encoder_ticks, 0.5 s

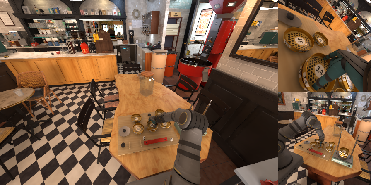R joints 40 50 26 98 39 11 -83, 554 -88 56, 0 0 -100, 94 34 0, 52, tips 7 -7 104, 17 79 107, 5 37 62. Torso joints 557. Base. Camera 27 140 788, 81 -17 -56, -20 -98 0
2500,2612,2342,3165,2487,2169,1099,52,7,-7,104,17,79,107,5,37,62,557,0,0,2048

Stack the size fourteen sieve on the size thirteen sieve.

2636,2428,2345,3292,2522,2252,1090,81,5,-28,93,19,98,100,5,37,62,556,0,0,2048
